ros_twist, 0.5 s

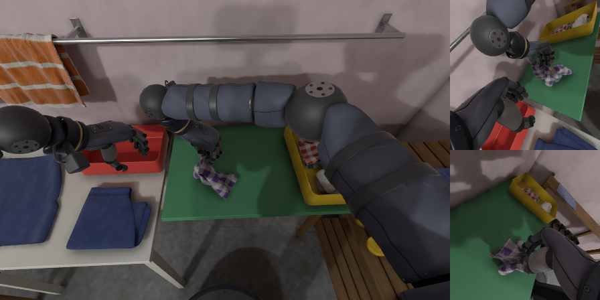R 509 60 945, 0 9 -100, 8 -99 -9, 0, tips 16 44 122, 21 58 125, 4 58 124, -12 53 122, -27 55 109. L 438 228 1013, 7 -5 -100, -79 60 -8, 43, tips 15 -18 124, 21 -76 125, 4 -76 125, -13 -76 122, -28 -79 109. Base. Head 0 50. Camera 127 0 1418, 64 0 -77, 0 -100 0

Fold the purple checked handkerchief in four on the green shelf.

right_twist: {linear: {x: -0.001, y: -0.046, z: -0.064}, angular: {x: 0.26, y: 0.02, z: 0.00}}
right_gripper: {position: 0.000}
right_thumb: {thumb_x: 0.000, thumb_y: 0.000, thumb_z: 0.000}
right_index: {index_x: 0.000, index_y: 0.000, index_z: 0.000}
right_middle: {middle_x: 0.000, middle_y: 0.000, middle_z: 0.000}
right_ring: {ring_x: 0.000, ring_y: 0.000, ring_z: 0.000}
right_little: {little_x: 0.000, little_y: 0.000, little_z: 0.000}
left_twist: {linear: {x: 0.000, y: 0.000, z: 0.000}, angular: {x: 0.00, y: 0.00, z: 0.00}}
left_gripper: {position: 0.044}
left_thumb: {thumb_x: 0.000, thumb_y: 0.000, thumb_z: 0.000}
left_index: {index_x: 0.000, index_y: 0.000, index_z: 0.000}
left_middle: {middle_x: 0.000, middle_y: 0.000, middle_z: 0.000}
left_ring: {ring_x: 0.000, ring_y: 0.000, ring_z: 0.000}
left_little: {little_x: 0.000, little_y: 0.000, little_z: 0.000}
cmd_vel: {linear: {x: 0.000, y: 0.000}, angular: {z: 0.000}}
head: {pan: 0.00, tilt: 0.00}
